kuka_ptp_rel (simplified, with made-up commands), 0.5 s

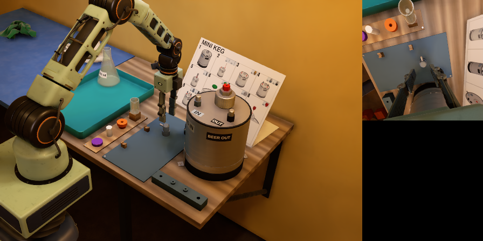R joints -1 47 2 89 -2 45 92, 584 18 891, 0 -1 -100, 100 2 0, 46. Torso joints 401. Base. Camera -428 -765 1813, 65 46 -60, 60 -79 5

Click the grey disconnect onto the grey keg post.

PTP_REL {A1 -0.95, A2 1.27, A3 -0.62, A4 -0.57, A5 0.41, A6 -0.89, A7 2.07}
